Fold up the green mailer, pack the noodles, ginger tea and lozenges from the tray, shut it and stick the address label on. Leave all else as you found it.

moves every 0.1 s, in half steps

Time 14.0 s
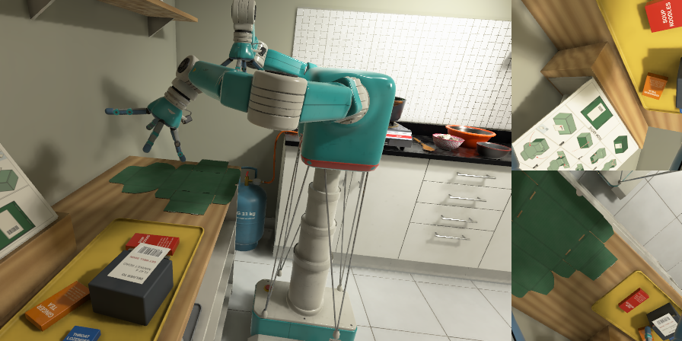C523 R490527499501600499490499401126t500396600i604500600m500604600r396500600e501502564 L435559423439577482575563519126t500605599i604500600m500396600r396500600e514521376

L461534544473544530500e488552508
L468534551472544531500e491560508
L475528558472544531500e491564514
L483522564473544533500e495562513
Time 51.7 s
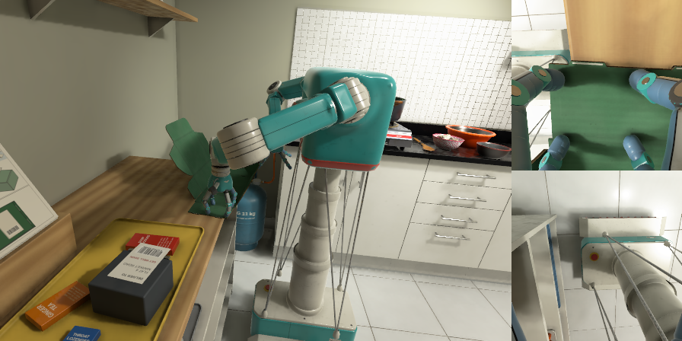C523 R535626576510599508564500423126t500398603i604500600m500604600r396500600e533548638 L480624463500600501421500439074t500543623i543500623m500456623r456500623e499548396

R485530478 Li499500500
R475510496500502500500 L501506499i500500501
R469500504 L501486499i500500501m500503500
R467498506 L503464500i500500501r501500500
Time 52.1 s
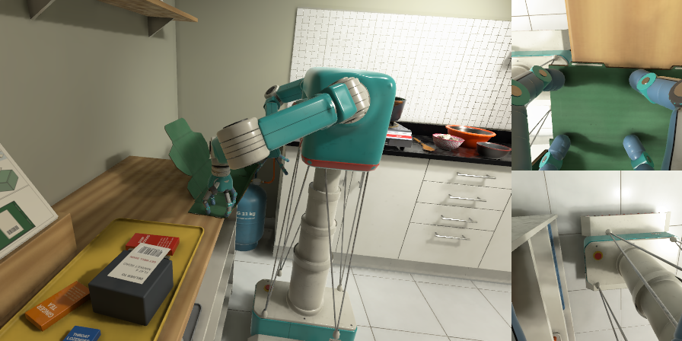C523 R531632573510599508561500420126t500398603i604500600m500604600r396500601e531551635 L480624463500600501421500439073t500543623i543500624m500457623r456500624e499547396

R474496505 L501464501i500500499m500501500
R483498505 Li500500499m500499500
R486498502
R487496504
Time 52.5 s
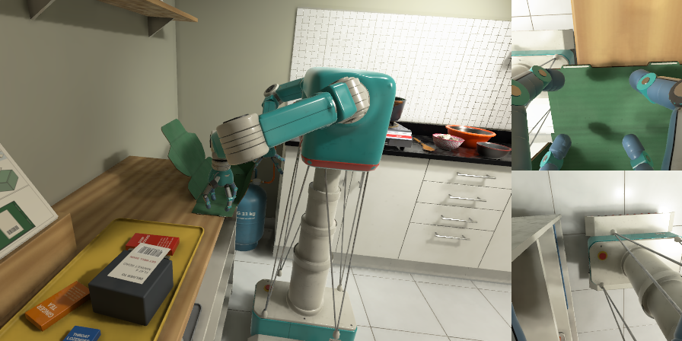C523 R526632574511599508561500420126t500398603i604500600m500604600r396500601e530550635 L481619463499600501421500439072t500543623i543500623m500457623r457500623e499545395

R501478507500496500500
R514462512500492500500
R514468509
hold
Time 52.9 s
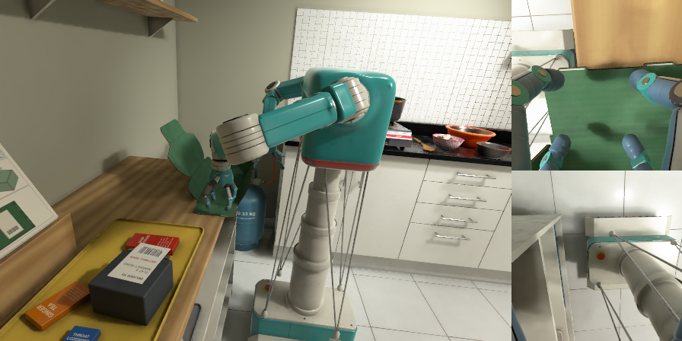C523 R527627575510599509563500423126t500398603i604500600m500604600r396500601e531546637 L480619463500600501421500439073t500543623i543500623m500457623r457500623e499545395

L500498500
hold
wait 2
R503498500
hold
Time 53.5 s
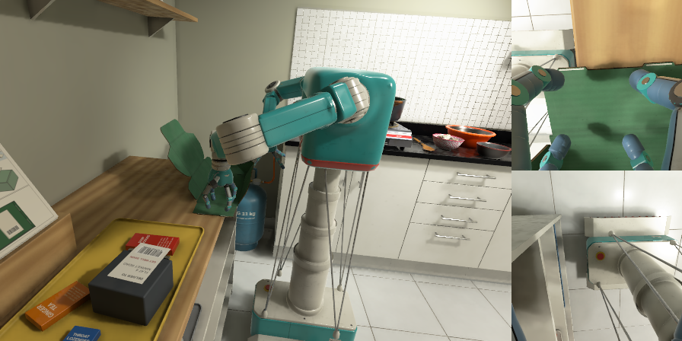C523 R527626575510599509563500423126t500398603i604500600m500604600r396500601e531546637 L480619463500600501421500439073t500543623i543500623m500457623r457500623e499545395

R503498500
hold
hold
R469488520500486500500e496472504 L504498545500498500500
R436480540501472499500e491452505 L508498591
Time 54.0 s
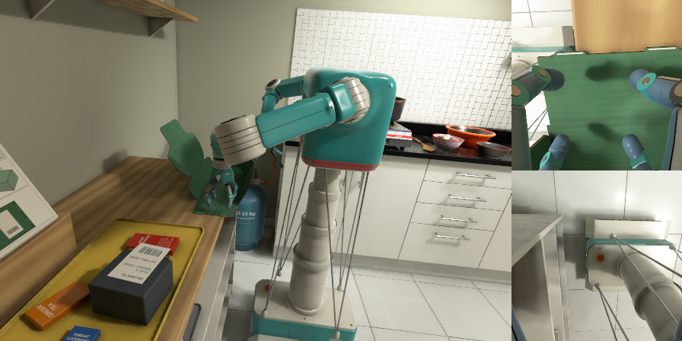C523 R523625578510599510569500427126t500398603i604500600m500604600r396500600e531544638 L481619469500600501421500438073t500543623i543500623m500457623r457500623e497546398

R423478547503466497500e490452504 L508496609500496500500
R423480547503466497500e493464501 L509496606
R425478545503468497500e494464503 L509496604500496500500
R427478545504468499500 L509496604
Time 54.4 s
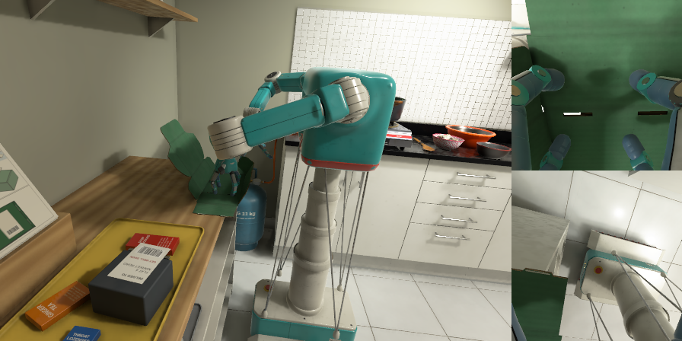C523 R508621587510599513583499444126t500398603i604500600m500604600r396500600e529534638 L482619490500600501423500436073t500543623i543500623m500457623r457500623e490551419

R425480545504466499500 L510500605501496501500
R422482539503466497500 L509504595
R414486531501468499500 L507518575500498500500
R409492522503468500500 L504530551
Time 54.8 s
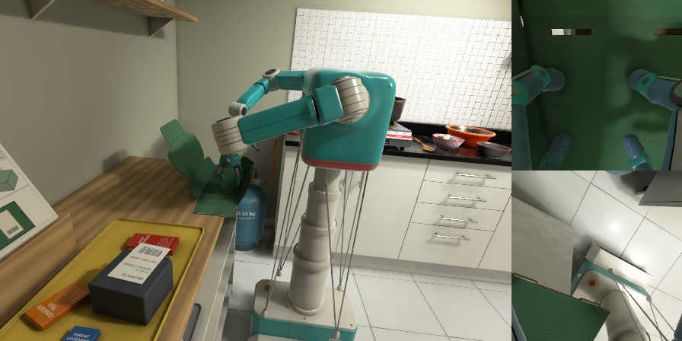C523 R487618597508598518595498469126t500398603i604500600m500604600r396500600e526531636 L484622512500600500425500434073t500543623i543500623m500457623r457500623e490555439

R406496513501470501500 L503532524
R406498508500472500500 L503526506
R405500506500470500500 L504520499
R405504506501472501500 Lr498500501
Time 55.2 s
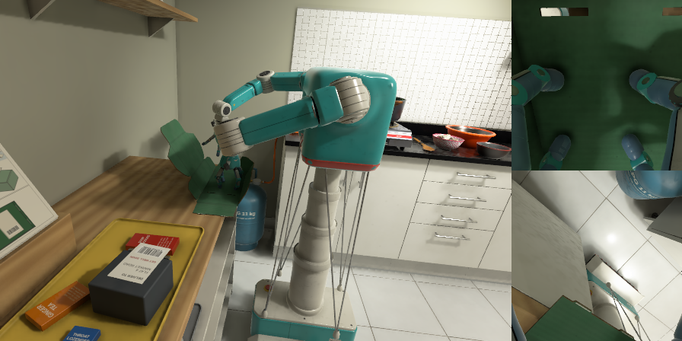C523 R469618599505598519599497488126t500398603i604500600m500604600r396500600e518533628 L484625514500600501425501434073t500543623i543500622m500457622r458500622e491557442

R405510498500476503500
R413512488499482501500 Li500500501r497500501
R448506491501490501500 Lm500499501
R482500498501496501500 Lt500500501r496500502
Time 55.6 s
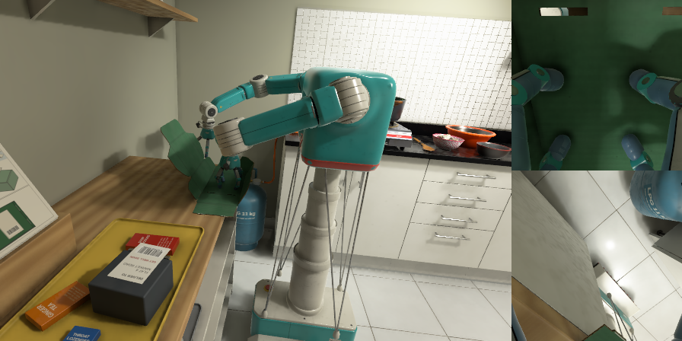C523 R452621597503598519600497502126t500398603i604500600m500604600r396500600e510538616 L484625514500600502425501434073t500543623i543500622m500457622r459500622e491557442

Li500500502m500499502
Lr495500502
hold
hold
R500500503 Lr494500501
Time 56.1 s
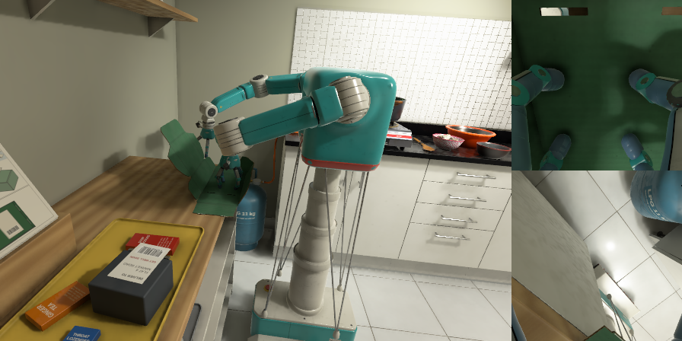C523 R452621597502598519600497502126t500398603i604500600m500604600r396500600e510538616 L484624514500600501424501434072t500543624i543500623m500457623r459500623e491557442

L504520499499500501500
Lr493500502
R499498501 Lm500498501
hold
Lr492500501
R506504486
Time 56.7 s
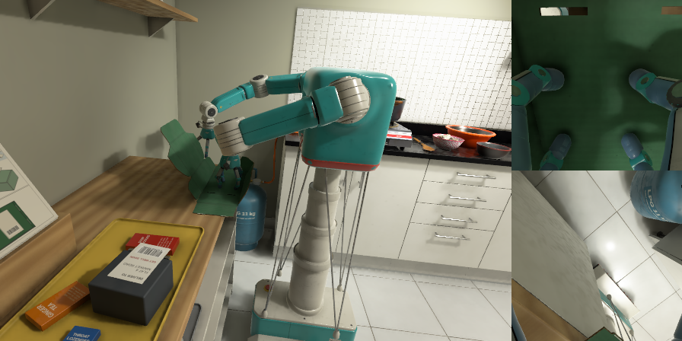C523 R452621598502598519600497502126t500398603i604500600m500604600r396500600e510538616 L484624514500600501424501435072t500543624i543500623m500457623r459500623e491557442

R516516461 Lr491500501
R527518450500502500500
R536508456500504500500e501496501 Lm500497501r490500501
R546494471500508500500e505484514
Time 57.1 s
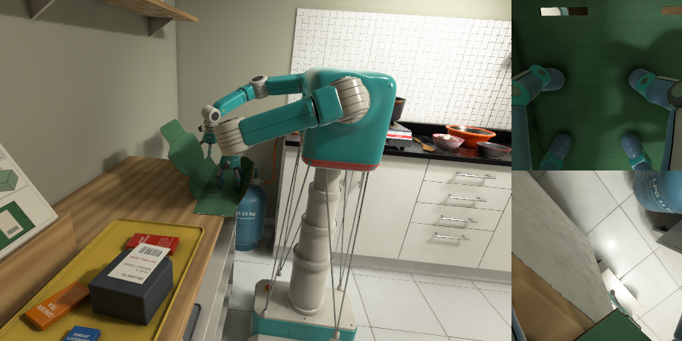C523 R457624589502598519600498501126t500398603i604500600m500604600r396500601e509539615 L484624514500600501424501435072t500543624i543500623m500457623r459500623e491557442

R556480484500512500500
R563474485499516499500 Lr489500501
R562476476499520499500r498500497
R554480461500520500500r497500496
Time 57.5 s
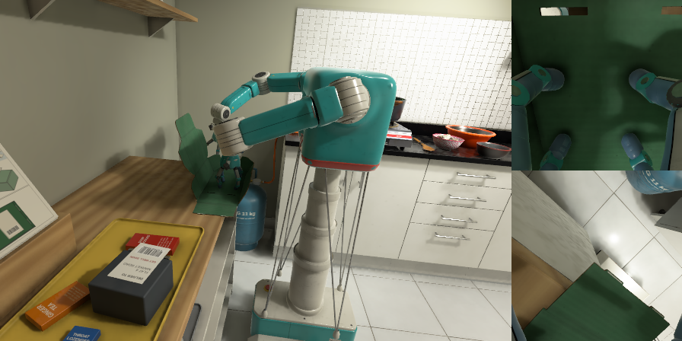C523 R468620585504598519600498490126t500398603i604500600m500604600r397500601e512534621 L484624514500600501424501435072t500543624i543500623m500457623r459500623e491557442

R540482449500522500500 Lr488500500
R528484442499522499500r495500493
R512488437499522499500 Lm500496500r488500500
R508492471499518499500r494500492
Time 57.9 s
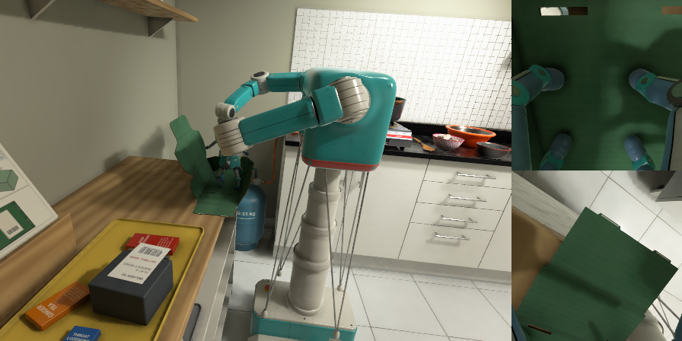C523 R476616572507598519596499472126t500398603i604500600m500604600r397500602e510535617 L484624514500600501424501435072t500543624i543500623m500457623r454500623e491557442

R510496534
R514494580r494500492 Lr493500501
R512492592r496500495 Lm500496501r494500501
R499484591500494500500r498500498
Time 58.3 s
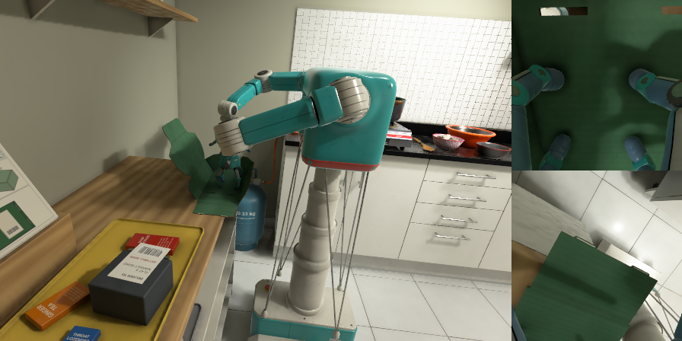C523 R479615584508598518595498468126t500398602i604500600m500604600r396500600e516532626 L484624514500600501424500435073t500543624i543500623m500457623r454500623e491557443

R483474584500486500500r499500498 Lr495500501
R478472561500486500500
R488484528 Lr496500501
R495496507r498500498
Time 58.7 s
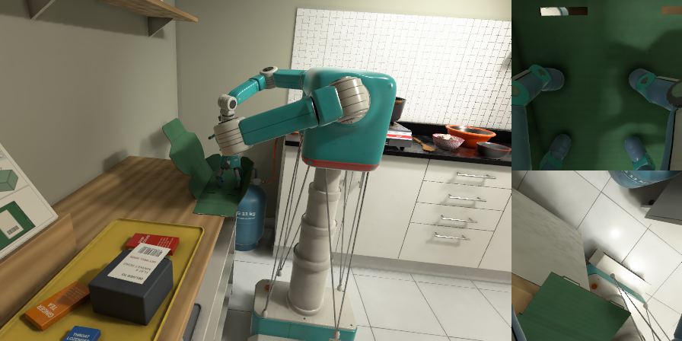C523 R476610597507598518597498476126t500398602i604500600m500604600r397500602e521528632 L484624514500600501424501435073t500543624i543500623m500457623r454500623e491557443

Lr497500501
Lm500495501r498500501
hold
Rt500500501i494500506m500495505r506500506 Lr499500501
Ri486500514r514500514
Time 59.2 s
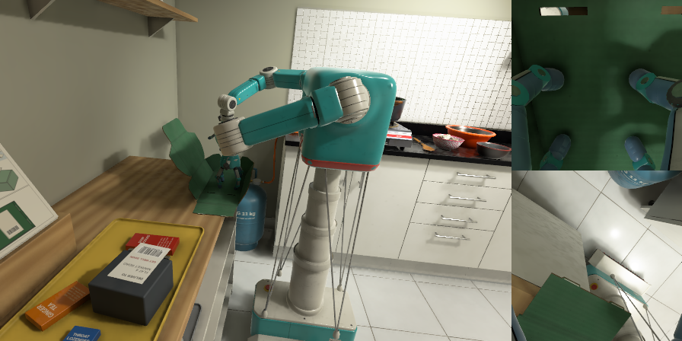C523 R476611597507598518597498476126t500398602i604500600m500604600r396500601e521528632 L484624514500600501424501435073t500543624i543500623m500457623r454500623e491557443

Ri483500515m500497503r517500515 Lr500500501
Rt500502501i486500511
Rt500503502i481500512m500503497 Lr501500501
Ri480500510
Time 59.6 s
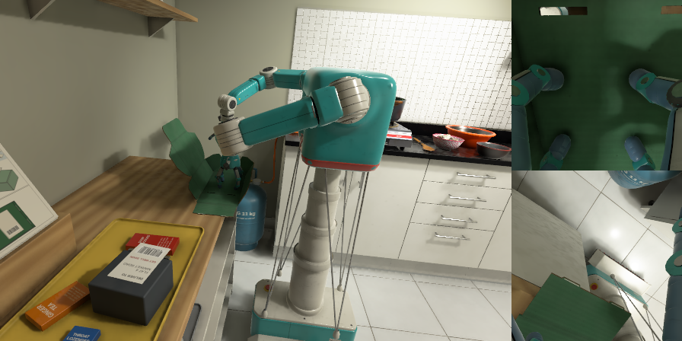C523 R476611597507598518597498476126t500401605i581500620m500597608r416500618e521528632 L484624514500600501424501435073t500543624i543500623m500457623r454500623e491557443

Ri480500509 Lr502500501
Ri480500507m500502498 Lm500495501
Ri483500504 L504520496
Ri490500502m500501499 Lr503500501
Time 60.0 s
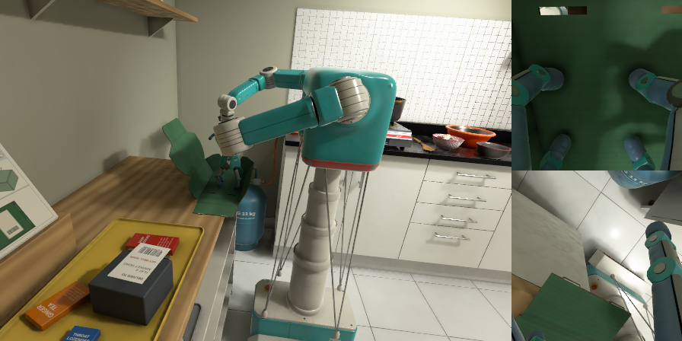C523 R476611597507598518597498476126t500401605i557500630m500599606r418500619e521528632 L484624514500600501424501435073t500543624i544500623m500457623r454500623e491557443

Ri493500501
Ri492500500m500499500 Lr504500501
Ri492500500
R501498499497498500500m500502498r495500497 Lm500495501
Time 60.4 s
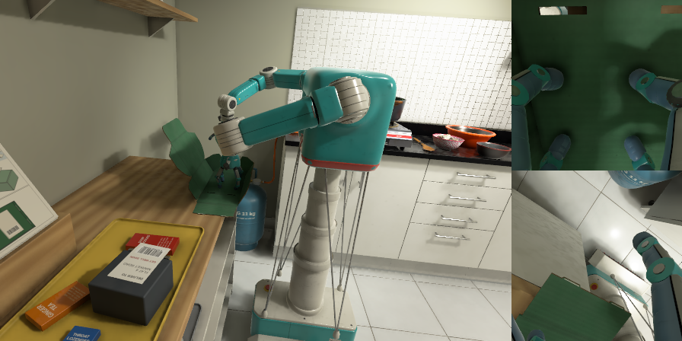C523 R476611597507598518597498476126t500401605i548500630m500598607r417500619e521528632 L484624514500600501424501435073t500543624i544500623m500457623r455500623e491557443

R500498489487494498500i494500500m500504496 L504520496i499500500r505500501
R502500479476490498500i494500499
R504500475469488496500m500501498r498500499 Lr506500501
R504498475468488497500i496500499e515504513
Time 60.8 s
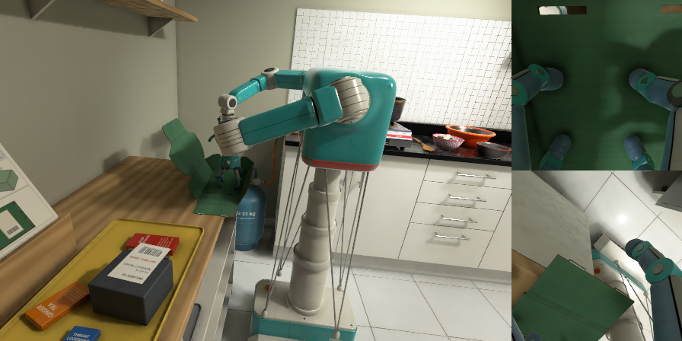C523 R476611594507600506598494481126t500401605i541500630m500600604r414500617e523529634 L484624514499600502424501435073t500543624i544500623m500457623r455500623e491557442

R504500475468488497500i495500498m500498501
R502498473468488497500i495500499r502500501
R502498473468488497500i495500498 Li498500501r507500500
R502498473468488497500i495500498m500503498r503500501
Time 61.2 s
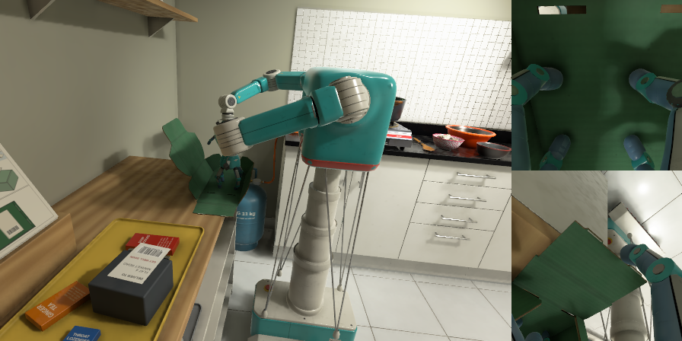C523 R477611586511597479599488494126t500401605i535500628m500595609r416500618e526532636 L484624514499600502424501435073t500543624i544500623m500457623r455500624e491557442

R504500475468488497500i495500498r504500502
R502502473468490497500i495500497r505500502
R504500472468490497500i495500498r506500503 Li497500501r508500500
R504500472468488497500i495500497r506500502
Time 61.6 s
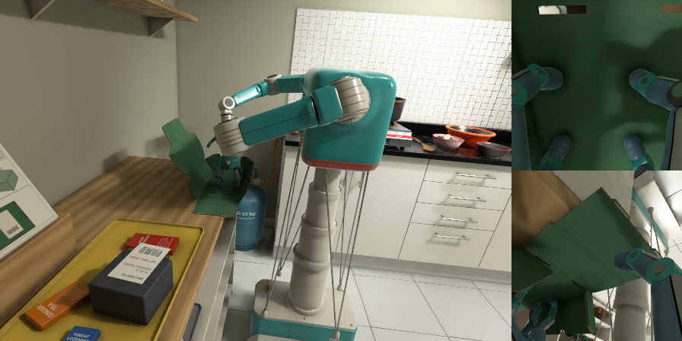C523 R478611579515589457599486506126t500401605i528500625m500599606r421500620e528538637 L484624514499600502424501435073t500543624i544500623m500456623r455500623e491557442

R504500475468488497500r505500502
R504502475468488497500r505500501
R502502473469488499500r505500501 Li496500502r509500500
R502500473470490497500r505500501
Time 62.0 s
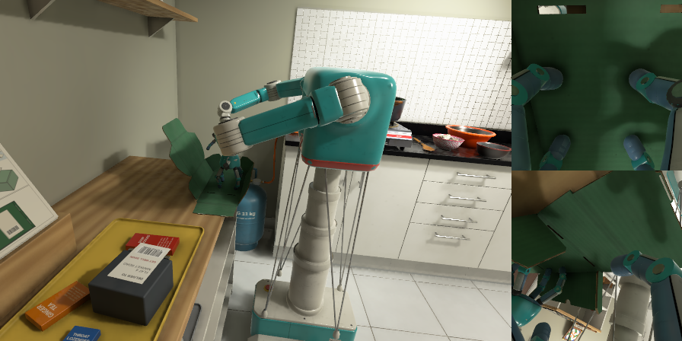C523 R479611573522576438597487518126t500401605i525500623m500599606r428500622e528545635 L484624514500600502424501435073t500543624i544500623m500456623r455500623e491557442

R502498485482494498500r505500501 Li496500501r509500499
Rr505500501
R500498500r505500500 Li495500501
Lm500496501
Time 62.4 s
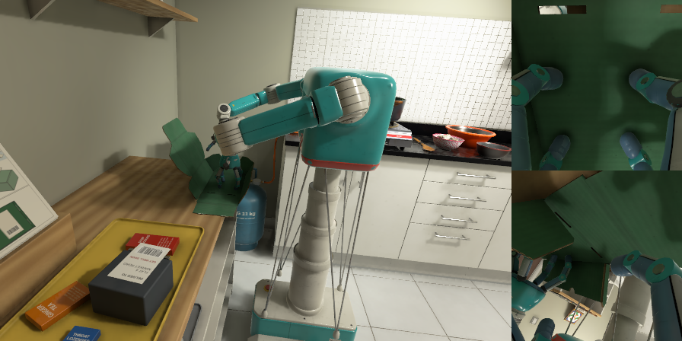C523 R479611571524570433597488522126t500401605i524500623m500599606r434500623e528548634 L484624514500600501424501435074t500543624i544500623m500456623r462500623e491557443

Lr502500500
Lt500500499r500500501
Li495500500m500497500r499500500
R501498499 Lm500497501r497500501
Lr496500501
R500500500 Li494500500r495500501
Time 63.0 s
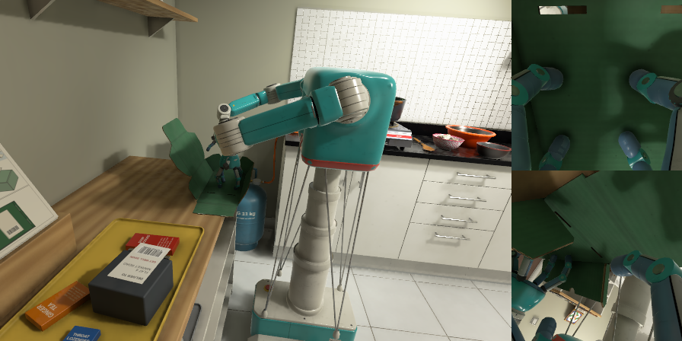C523 R480611570524570433597488522126t500401605i524500623m500599606r436500623e528548634 L484624514500600501424501434074t500543623i544500623m500456623r463500622e491557443

Lm500498501r494500501
Lr493500501
R500508494496500498500 Lr491500501
R499526484490500498500 Li494500501r491500501
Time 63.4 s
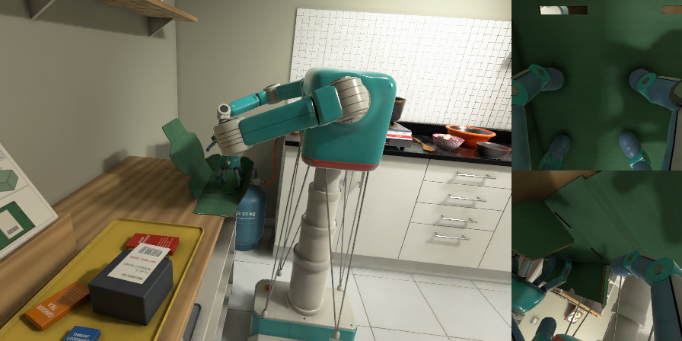C523 R480611570524570433597488522126t500401605i524500623m500599606r436500623e528549634 L484625514500600501425501434074t500543623i544500623m500456623r462500622e491557443

R499540479486502497500 Lr490500501
R498542477485502498500 Lr490500501
R499534482487502498500 Lm500499501r490500501
R500514492 Lr490500501
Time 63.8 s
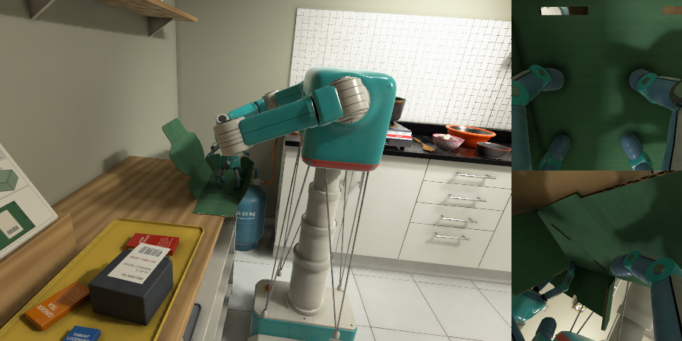C523 R480620565525562425597488522126t500401605i524500623m500599606r436500623e528558629 L484624514500600501425501434074t500543623i543500623m500456623r459500622e491557443

hold
R499498501500500500500 Lr490500501
hold
hold
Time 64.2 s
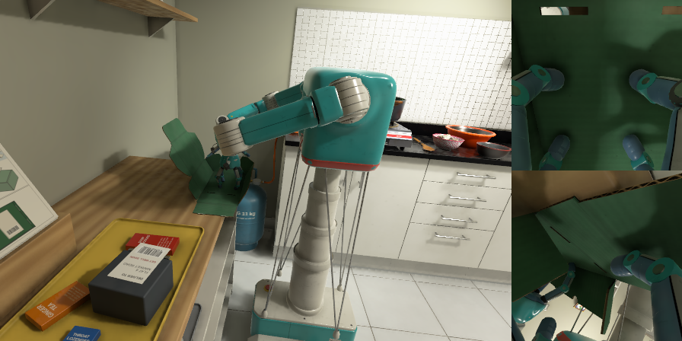C523 R480621565525561425597488522126t500401605i524500623m500599606r436500623e528558629 L484624514500600501425501434074t500543623i543500623m500456623r457500623e491557443

R498498480 Lm500500501r491500501
R497498459
R498498450
R496498452
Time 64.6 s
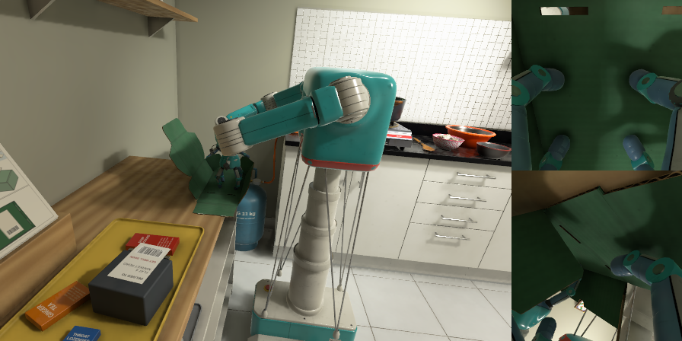C523 R479621558525561425597488522126t500401605i524500623m500599606r436500623e525559626 L484624514500600501425501434074t500543623i543500623m500456623r456500623e491557443

R496498452 Lr492500501
R500498453
R518494470498500507500 Lm500501501
R535490484498500515500 Lt500500501r492500502
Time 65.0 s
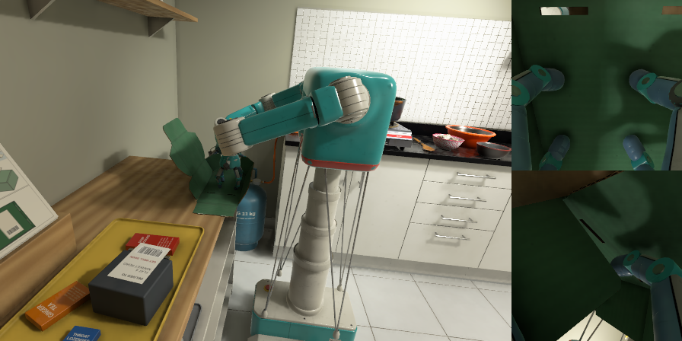C523 R480620549523562425597490522126t500401605i524500623m500598606r436500623e524560624 L484624514500600501424501434074t500543623i543500623m500456623r456500623e491557443

R539496489495502524500t500501501
R532506487493504528500
R519508482496514520500t500502501 Li495500500r492500501
R509504475500526511500
